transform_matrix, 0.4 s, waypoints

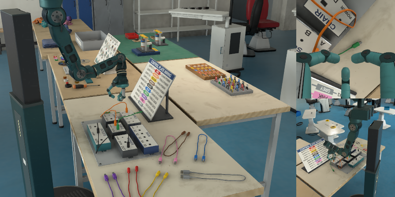R 400 -63 939, -19 17 -97, 5 98 17, 27, tips 0 -22 136, 19 11 137, -19 11 136. Base. Camera -607 -1788 1744, 54 75 -37, 81 -58 0
matrix: -0.980 0.046 -0.192 0.400 0.013 0.985 0.173 -0.063 0.197 0.167 -0.966 0.939; gripper: 0.027; thumb: 0.000 -0.022 0.136; index: 0.019 0.011 0.137; middle: -0.019 0.011 0.136
base: 0.000 0.000 0.000

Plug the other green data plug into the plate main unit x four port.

matrix: -0.899 0.202 -0.389 0.386 0.069 0.942 0.329 -0.004 0.433 0.269 -0.860 0.869; middle: -0.020 0.011 0.136
